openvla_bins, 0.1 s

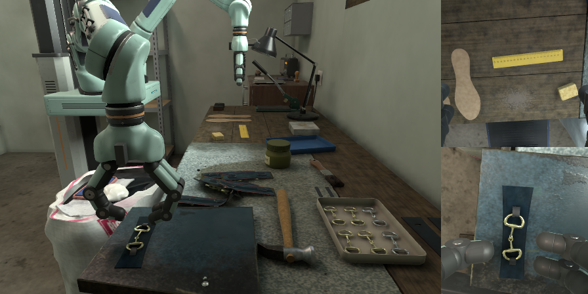R -149 128 529, 2 95 30, 100 -2 -1, 44, tips 0 -34 158, 15 33 160, -15 33 160. L 83 -300 1289, 1 95 32, -7 32 -95, 152, tips 0 92 177, 15 -91 178, -15 -91 178. Camera 357, -1 -95 -32

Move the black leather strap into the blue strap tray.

128 135 130 128 128 128 73 128 128 128 128 128 128 128 128 128 128 128 128 128 128 128 255 128 128 128 128 128 128 128 128 128
